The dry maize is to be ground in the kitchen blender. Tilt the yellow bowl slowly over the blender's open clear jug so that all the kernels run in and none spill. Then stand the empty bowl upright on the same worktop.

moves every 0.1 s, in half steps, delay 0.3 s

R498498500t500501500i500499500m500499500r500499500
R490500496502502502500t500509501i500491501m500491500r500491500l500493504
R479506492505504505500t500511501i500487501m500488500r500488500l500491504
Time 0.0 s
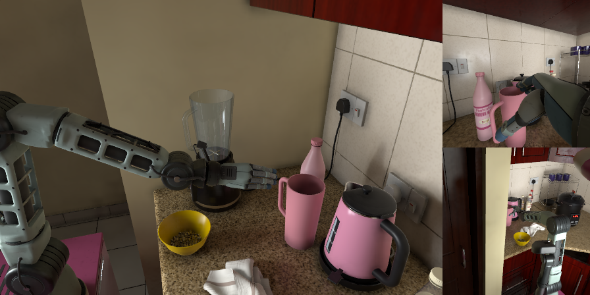C528 R521613418567556549574458447081t513490603i518589604m503590605r489590602l476588586e373562404

R466512486510508510500t500513501i500488501m500488500r500488500l501491504
R455516478516512515500t500506500i500495500m500495500r500495500l500497501
R446520472519514518500t500505500i500497500m500495500r500496500l500496502
R438524469521516518500t500508500i500496500m500498500l500497501
R435526468521516520500t500501500i500499500m500497500
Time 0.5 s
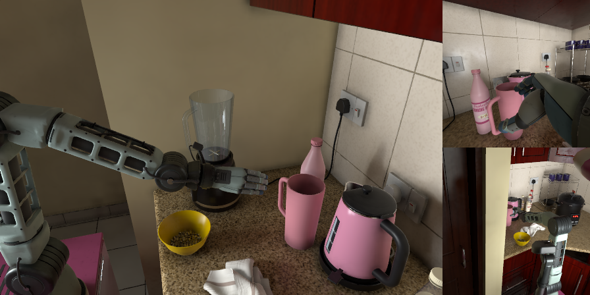C528 R515616415566557549573468440061t513503605i518575606m503577605r490577602l477579590e367562403

R433528466521516522500t500508500i500497500m500498500r500499500
R433528466521516522500t500497500i500501500m500499500
R429530465521516520500
R427530463521516520500
R426532460521516522500t500498500
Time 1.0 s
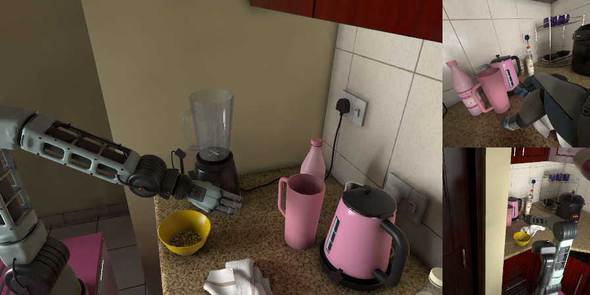C528 R497624406562559551566495425051t513509605i518572606m503574605r490575602l477573592e353562404

R427530463521516520500
R433528466519514518500
R444522472514512515500
R457516478510508512500
R474510487507506507500
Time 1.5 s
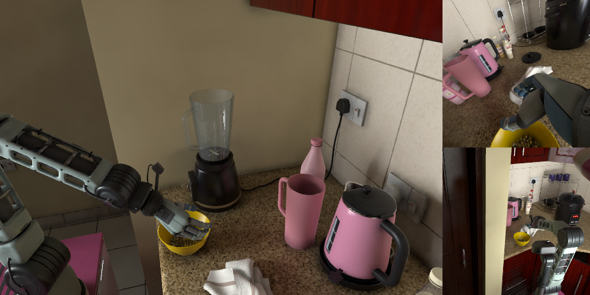C528 R478633396560559554553522418056t513505605i518574606m503574605r490575602l477573592e339563405

R489504496
hold
hold
hold
hold
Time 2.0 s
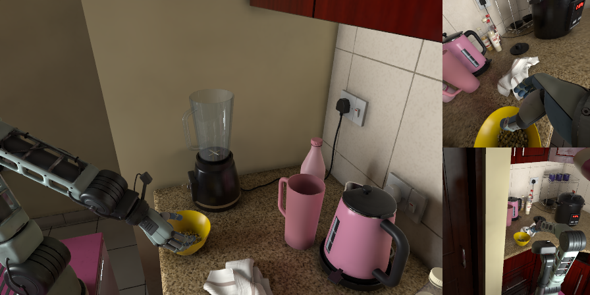C528 R472635393559560555548529417056t513505605i518574606m503574605r490575602l477573592e335564406

hold
R498496500
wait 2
R498500500m500499500
R500512502t500504500i500496500m500495500r500495500l499498499
R502526502
R503542505t500504500m500495500r500495500
R505552505t500504500i500496500m500495500r500495500l500496500
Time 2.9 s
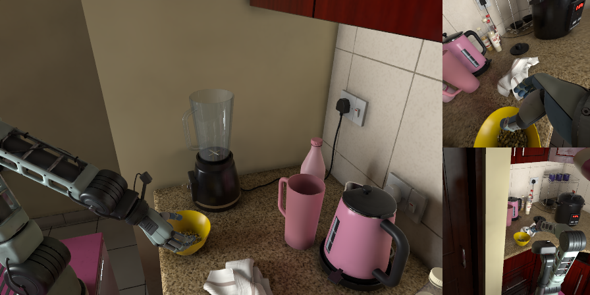C528 R472636393559560555548529417056t513505605i518574606m503573605r490575602l477573592e335564406

R505552505t500504500i500496500m500495500r500495500l500494500
R507544507t500504500i500496500m500495500r500495500
R508538510t500504500i500495500m500495500r500495500l500495500
R510534510t500504500i500495500m500495500r500495500l500495500
R508528510t500504500i500494500m500495500r500495500l500494500
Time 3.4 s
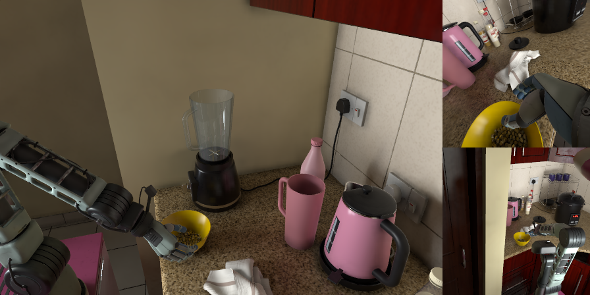C528 R474648394559560555548529417042t513511605i518567606m503565605r490566602l477566592e343563402

R506524509t500505500i500494500m500495500r500495500l500495500
R505512507t500505500i500494500m500495500r500495500l500495500
R502502502t500505500i500494500m500495500r500495500l500495500
Rt500505500i500494500m500495500r500495500l500495500
Rt500505500i500494500m500495500r500495500l501495500
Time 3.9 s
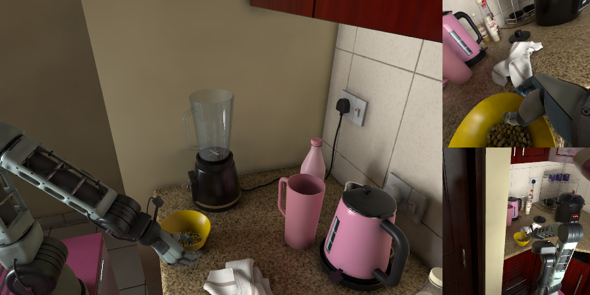C528 R476656396559560555548529417029t513517605i518559606m504558605r490559602l476559592e351562399

Rt500506500i500494500m500495500r500495500l501495500
Rt500505500i500493500m500495500r500495500l500495500
Rt500506500i500493500m500494500r500495500l500495500
Rt500506500i500493500m500494500r500495500l500495500
Rt500506500m500494500r500494500l500495500
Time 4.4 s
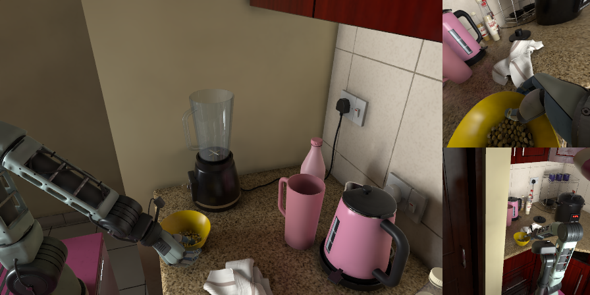C528 R477657396559560555548529417013t513524605i518550606m504550606r490551602l477551592e351562399

Rt500506500i500498499r500495500
hold
Rt501513495i499492497m500497498r500494500l500495500
Rt502524488i499485494m500493495
Rt504532482i498481491m501491494r501493497
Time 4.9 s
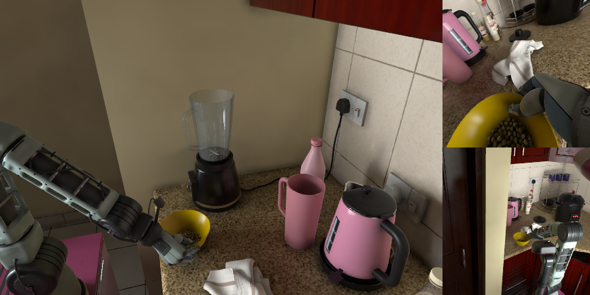C528 R477657396559560555548529417000t513531605i518544606m503543606r490543603l476544592e351562399

R500496500t504531483r501493497
R504478501i501481491m501491495
R512458500500496500500
R521436498500492500500r502494497
R529416497500490500500
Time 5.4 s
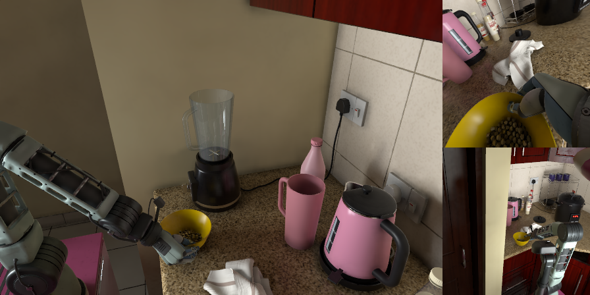C528 R477656397559560555548529417000t513533604i517542605m505542605r489540603l476540592e350562400

R531404497500490500500
R535400500500488500500
R537404507500488500500i498483491m502492496
R542406514502486500500
R546406518502484500500
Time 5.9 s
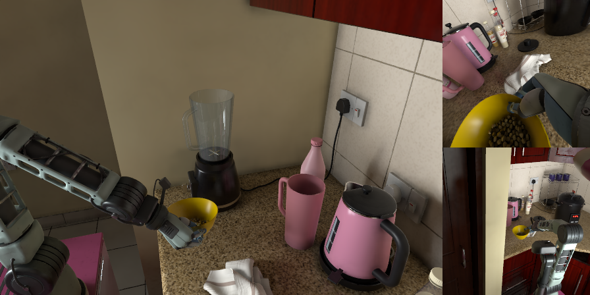C528 R484636396554560559554528421000t513532605i517542605m502542605r488540603l476539592e348562401

R549406523500482500500i498484492r503493496
R552408527500482500500
R554408530502482498500
R555410532502482498500
R555412534500482500500r500494496
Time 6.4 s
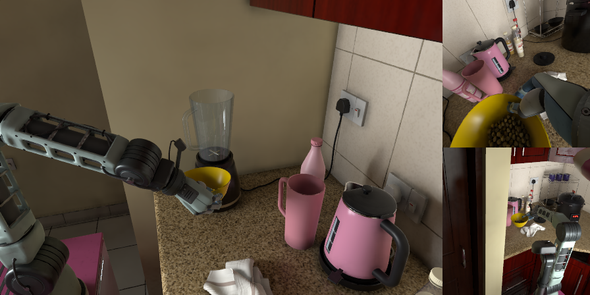C528 R496611401545561566565528430000t513532605i518541605m505542605r489540603l476539592e356561401

R555414536500482500500
R557412536502480498500
R556414538502480498500
R552416538500480498500
R552412542500480498500r502493496
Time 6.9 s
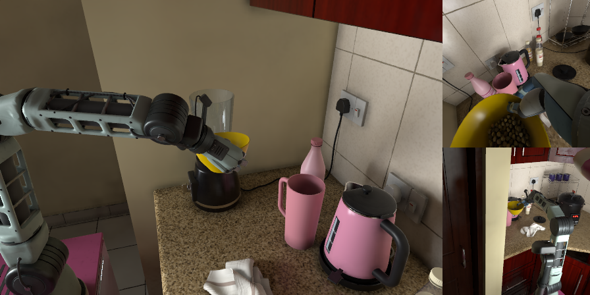C528 R512587410533561573576528442000t513532605i518542605m505542605r489541603l476539592e374562402

R551414546498482498500
R543422546497484495500
R533430544497484493500
R526434547497486491500
R517444552496488489500
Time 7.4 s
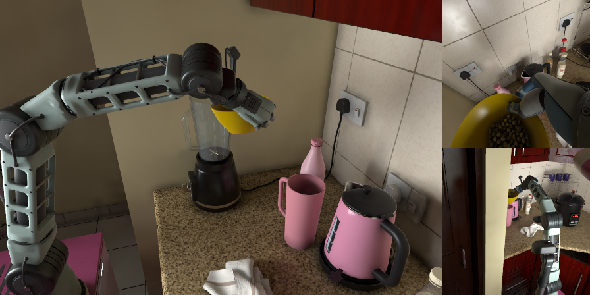C528 R526565421520562576586526456000t513532605i518542605m505542605r488540602l476539592e397567404

R504452560493490483500
R491462563489492480500
R482468568488492478500t503532482r503492496
R480476566490494478500
R480478555491496482500
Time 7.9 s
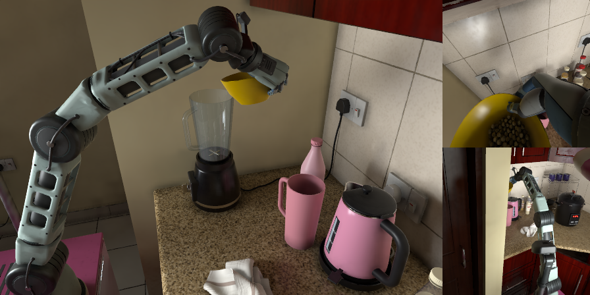C528 R531551436518564575593514466000t513532605i518542605m505542605r488540602l476539592e407571408

R484484542492496486500r501493496
R490490523
R494494509498500498500
Rr503492496
hold
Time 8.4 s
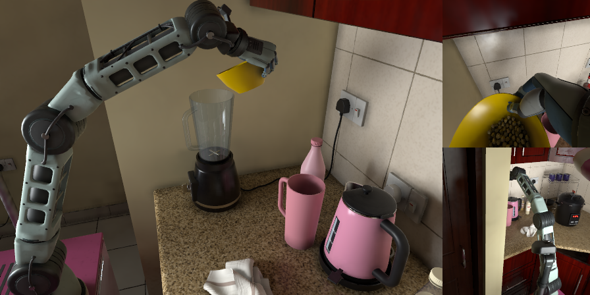C528 R528546450525567570595495470000t513532605i518542605m505542605r489540602l476539592e400569412

hold
Rr501493496
hold
R494496499
hold
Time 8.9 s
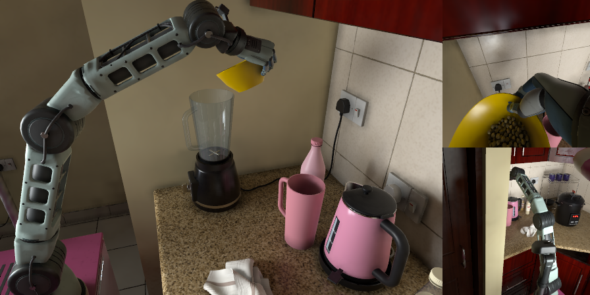C528 R528546450526567569595494470000t514532605i518542605m505542605r491540602l476539592e400569412

hold
hold
R495492503497498493500
R491488506494494487500
R486486510491494482500
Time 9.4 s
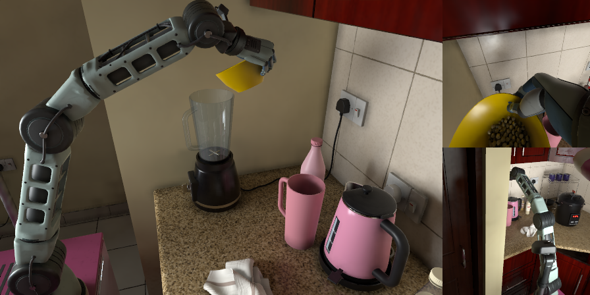C528 R527546450526567569595495470000t514532605i518542605m505542605r489540602l476539592e400569412

R486486512491494480500
R486486512492492478500i498484492r502492495
R486486512490492478500
R483484513492494478500
R483486513492494478500
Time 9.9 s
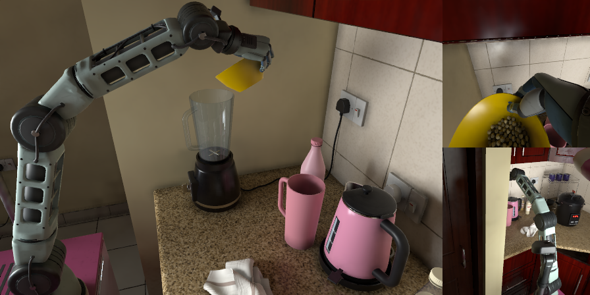C528 R526543453532567566595479475000t514532605i518542605m505542605r489540602l476539592e393566411

R480488511494492477500
R480490511494492479500
R479488513494494479500i498485493
R481488513494494477500
R479488513494492477500
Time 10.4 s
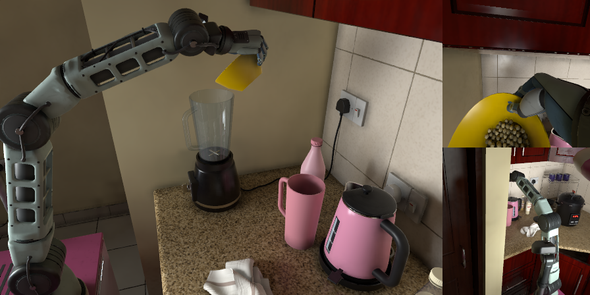C528 R522541456542564564589457484000t514532605i518542605m505542605r489539602l476539592e385564409

R480490511496492479500i499483492
R480490511495494481500
R480492509495494481500
R480492511497494481500
R480490509499494484500
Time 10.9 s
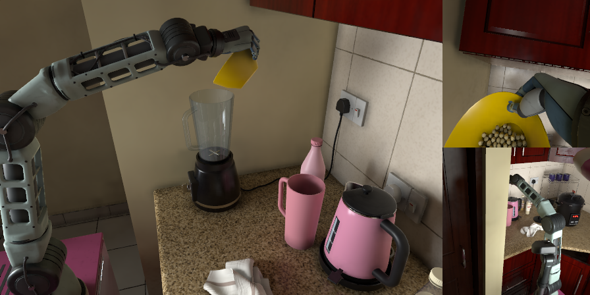C528 R518538459551558563579439492000t514533604i517543606m505542605r489538601l476539592e378563407

R482492509497494485500
R482492509497494485500
R482492509499494484500
R483492507498496486500
R483492505498498486500t502531482i499482491m499492495r502495498
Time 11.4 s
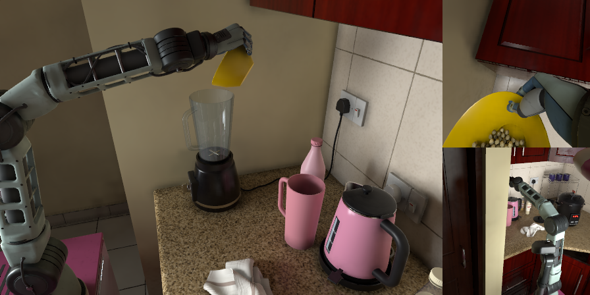C528 R514537462556551565568427499000t514533604i517543606m505541605r489538601l476539592e374562406

R483494503498500486500
R484494501498500487500
R481492503498500487500m498490494r500497498
R481492503498500487500
R483494503500500488500
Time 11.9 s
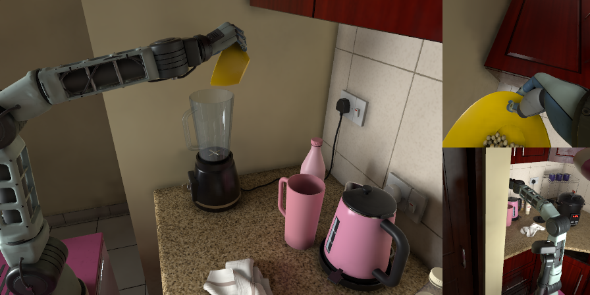C528 R510535463562544565558418501000t514532604i518542606m506541605r491538601l476539592e370562406

R484494501500500488500t501532482i498483492m499494497
R482494501498500487500m500495498r501496498
R481494503498500487500m500496498
R483494503498500487500m500497498
R484496501498500486500m500495497
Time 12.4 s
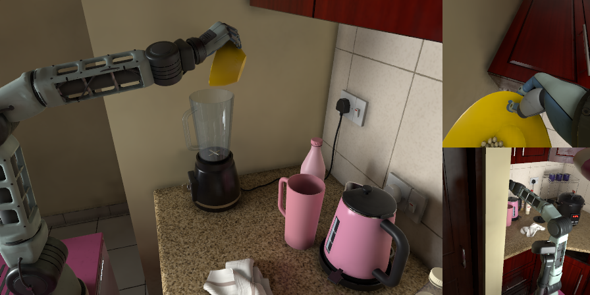C528 R506534464566537565548412502000t514533604i518543606m503541605r490538601l476539592e366562405

R482496501498500486500
R481496503500500488500m500497498r501496498
R481494503500500488500
R483496503498500487500
R484496501498500487500
